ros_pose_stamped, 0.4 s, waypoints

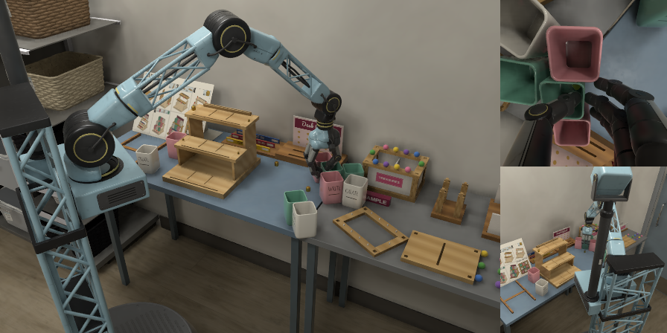R 852 -114 96, 0 -1 -100, -90 43 0, 3, tips 0 -16 176, 30 26 179, 0 10 179, -30 24 178. Base. Camera -137 -1249 1020, 43 74 -52, 85 -52 -3
pose: {position: {x: 0.8516, y: -0.1144, z: 0.0963}, orientation: {x: 0.536, y: -0.844, z: 0.003, w: 0.000}}
gripper: {position: 0.0030}
thumb: {thumb_x: 0.0000, thumb_y: -0.0160, thumb_z: 0.1762}
index: {index_x: 0.0303, index_y: 0.0264, index_z: 0.1785}
middle: {middle_x: 0.0000, middle_y: 0.0103, middle_z: 0.1786}
ring: {ring_x: -0.0303, ring_y: 0.0237, ring_z: 0.1780}
base: {forward: 0.0000, left: 0.0000, turn_left: 0.000}

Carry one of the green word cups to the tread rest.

pose: {position: {x: 0.8429, y: -0.1116, z: 0.1122}, orientation: {x: 0.537, y: -0.844, z: 0.003, w: 0.000}}
gripper: {position: 0.0000}
thumb: {thumb_x: 0.0000, thumb_y: 0.0092, thumb_z: 0.1630}
index: {index_x: 0.0303, index_y: 0.0119, index_z: 0.1732}
middle: {middle_x: 0.0000, middle_y: -0.0034, middle_z: 0.1710}
ring: {ring_x: -0.0303, ring_y: 0.0100, ring_z: 0.1738}
